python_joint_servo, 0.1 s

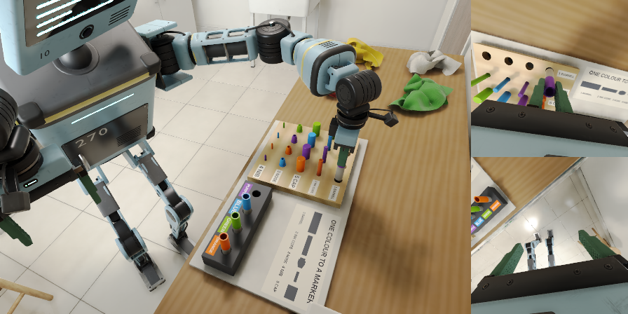R joints 150 42 -89 104 -65 103 -115, 461 -196 290, 0 0 -100, 0 -100 0, 110. L joints 131 45 -102 62 98 -89 41, 634 406 116, 0 0 -100, 41 -91 0, 20. Torso joints 337. Base. Camera 910 -143 702, -58 42 -70, 66 75 -9
right.servo_j([2.616, 0.736, -1.557, 1.817, -1.128, 1.805, -2.005])
right.gripper.move(0.110)
left.servo_j([2.295, 0.780, -1.772, 1.085, 1.710, -1.553, 0.711])
left.gripper.move(0.020)
torso.move(0.337)
base.move(0.000, 0.000, 0.000)

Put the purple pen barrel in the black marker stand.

left.servo_j([2.330, 0.788, -1.755, 1.143, 1.712, -1.596, 0.762])
left.gripper.move(0.000)
